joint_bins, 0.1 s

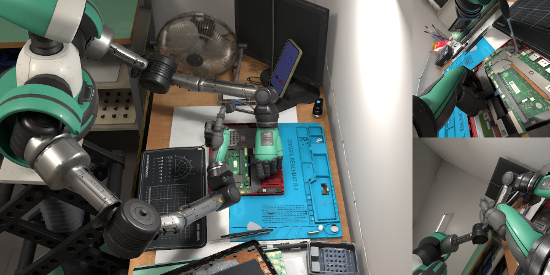R joints 71 44 -100 90 23 67 138, 384 -5 220, -70 62 35, 70 69 17, 0, tips 54 100 77, 23 46 56, 5 44 53, -12 42 46, -29 40 43. L joints 53 4 -34 57 60 -81 -68, 555 -10 10, 0 1 -100, 6 100 1, 1, tips 18 -35 106, 18 -59 108, 7 -43 74, -10 -40 65, -21 -39 59. Torso joints 226. Base. Camera 439 -1183 1246, -2 73 -68, 100 -3 -6

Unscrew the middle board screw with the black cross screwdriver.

114 135 139 143 144 108 102 0 128 128 128 128 128 128 128 127 128 128 128 129 128 128 128 128 128 128 129 128 128 128 7 128 128 128 128 128 128 128 128 128 128 128 128 128 128 128 128 128 128 128
